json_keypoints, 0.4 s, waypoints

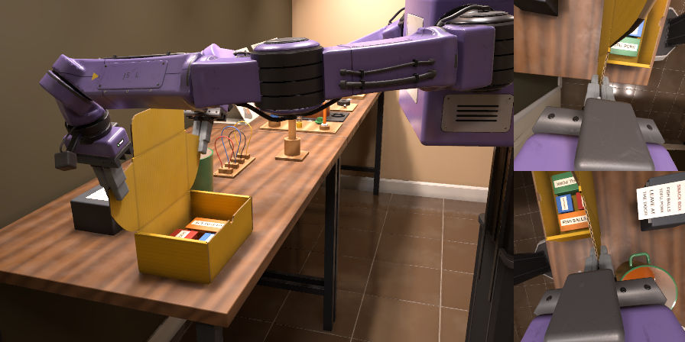R 583 -87 168, 9 49 -87, 98 -18 1, 6. L 648 237 187, -8 -33 -94, -97 26 -1, 6. Base. Camera 278 1029 508, 14 -93 -33, -99 -14 -3
{"right": {"points": [572.0, -145.7, 272.2, 570.2, -84.7, 168.0, 596.2, -89.3, 168.2]}, "left": {"points": [657.3, 276.7, 300.3, 635.0, 240.3, 187.4, 660.5, 233.6, 187.6]}, "base": [0.0, 0.0, 0.000]}

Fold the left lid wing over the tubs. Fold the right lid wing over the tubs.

{"right": {"points": [556.6, -141.9, 272.0, 562.9, -81.1, 167.9, 586.8, -88.8, 167.9]}, "left": {"points": [643.5, 278.4, 299.1, 628.5, 238.8, 186.2, 652.4, 236.5, 186.4]}, "base": [0.1, 0.0, 0.001]}
